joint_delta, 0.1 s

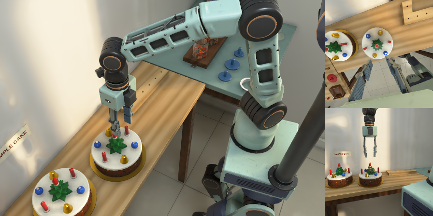R joints -43 12 -26 105 6 63 28, 437 156 227, 1 1 -100, -22 -97 -1, 50. Torso joints 391. Camera 130 708 1018, 20 -63 -75, -95 -31 1

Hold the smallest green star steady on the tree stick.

R468448512550473500552511
